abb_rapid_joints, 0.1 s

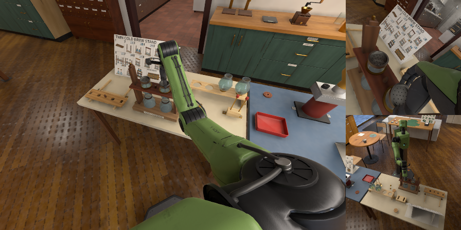R joints 49 8 77 -99 12, 666 -238 222, -13 5 -99, 95 -29 -14, 51, tips 14 10 124, 25 76 125, 7 76 125, -10 43 56. Torso joints 667. Base. Head -25 52. Camera 118 -32 685, 56 -26 -79, -42 -91 0
MoveAbsJ [49.4,8.3,77.3,-98.6,12.3], vmax, fine, tool0;
g_MoveTo 51.4;
Set_thumb [14.0,9.9,124.4];
Set_index [24.6,76.0,125.4];
Set_middle [6.8,76.4,125.3];
Set_ring [-9.9,43.2,55.7];
Set_torso [666.9];
Set_base [0.0,0.0,0.0];
Set_head [-25.0,52.1];

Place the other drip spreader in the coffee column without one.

MoveAbsJ [49.4,8.2,77.2,-98.5,12.3], vmax, fine, tool0;
g_MoveTo 37.5;
Set_thumb [14.6,11.4,124.4];
Set_index [24.6,75.5,125.4];
Set_middle [6.7,75.9,125.3];
Set_ring [-9.9,43.3,55.7];
